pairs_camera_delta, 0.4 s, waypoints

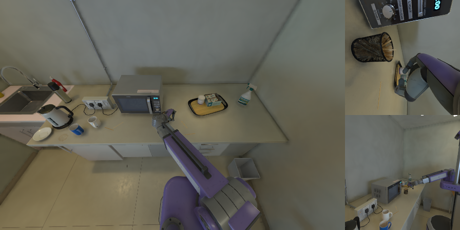R 17 14 977, 67 33 66, 0 -90 44, 3, tips 18 32 104, 18 64 104, 6 36 87, -9 31 79, -18 33 71. Base. Camera 879, 0 -62 -78

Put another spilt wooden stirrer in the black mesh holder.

position x=+25 y=+21 z=+2 rotation rx=+0.5 ry=-1.5 rz=+18.2 grip=+1 thumb thumb_x=+0 thumb_y=-1 thumb_z=+0 index index_x=+1 index_y=+0 index_z=+1 ring ring_x=+0 ring_y=+0 ring_z=+0 little little_x=+0 little_y=+0 little_z=+1
